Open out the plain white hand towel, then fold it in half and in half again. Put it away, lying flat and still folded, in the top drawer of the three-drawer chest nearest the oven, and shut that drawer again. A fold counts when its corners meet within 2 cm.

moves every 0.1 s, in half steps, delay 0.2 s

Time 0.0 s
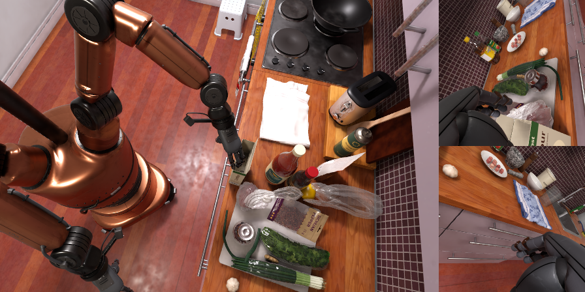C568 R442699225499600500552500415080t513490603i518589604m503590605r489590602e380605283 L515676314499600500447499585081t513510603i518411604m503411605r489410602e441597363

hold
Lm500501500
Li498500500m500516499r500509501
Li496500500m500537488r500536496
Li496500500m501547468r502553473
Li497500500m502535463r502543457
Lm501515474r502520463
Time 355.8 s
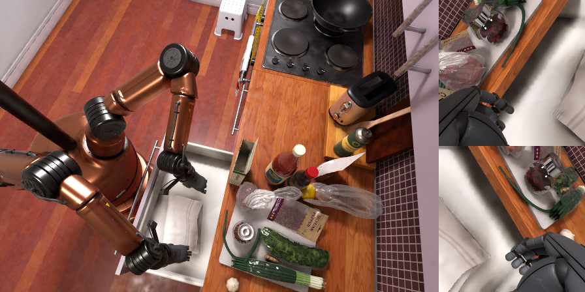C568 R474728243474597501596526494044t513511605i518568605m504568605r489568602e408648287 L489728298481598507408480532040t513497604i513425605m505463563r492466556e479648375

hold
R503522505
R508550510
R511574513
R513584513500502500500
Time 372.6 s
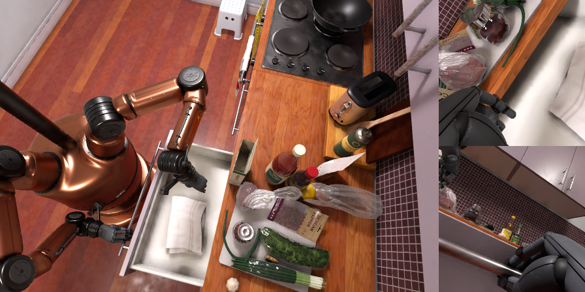C568 R427758260584554504550426455000t511534602i518538602m503537602r490541600e370690228 L489727298479597508408477532050t509511602i512433605m505463562r492466556e488679379

R598488477496500499500i498486492
R596488477496502499500
R596488477496502499500m501494497
R593488478496502499500t509534479
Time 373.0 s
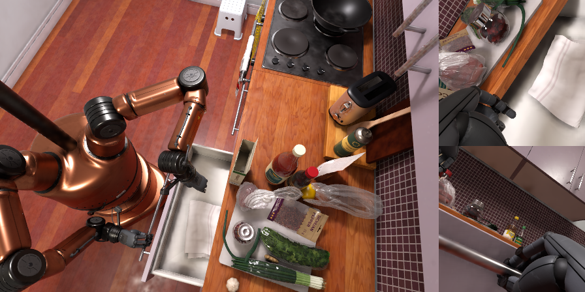C568 R450758254584554502549424458000t511534602i518538603m503537602r490541600e377688231 L489728298479597508408477532050t509511602i512433605m505463562r492466556e488679379

R593488478496502499500
R593488478496502501500m501493496
R593488478496500501500r500499500
R591488478496500499500t507535478i498484491
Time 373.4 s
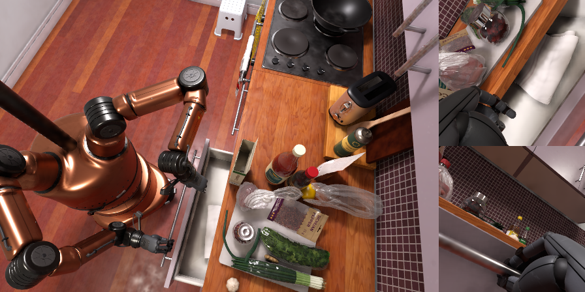C568 R470758249585553500549423459000t511534603i517538603m504536603r490541600e385689236 L489728298479597508408477532050t509511602i512433605m505463562r492466556e488679379

R589488479496502499500
R580488482496502501500r500498499
R568490483i498484490
R550490487498502500500
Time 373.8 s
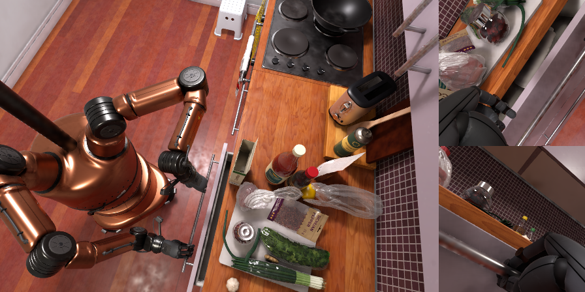C568 R490758245585553498548421462000t511534603i517538603m504536603r490541600e393693242 L489728298479597508408477532050t509511602i512433605m505463562r492466556e488679379

R535490492
R524490493
R515490495
hold
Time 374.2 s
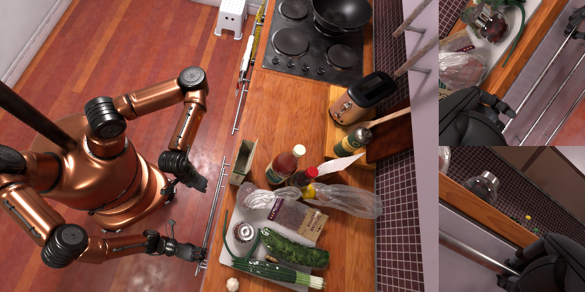C568 R501758242585553497548421462000t511534603i517538603m504536603r490541600e398698248 L489728298479597508408477532050t509511602i512433605m505463562r492466556e488679379

R498490500
R498490500
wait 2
Rt503520492i499492496m500497498r500499500
Rt500501500i500499500m500499500r500499500
Rt500498500i500502500m500502500r500502500
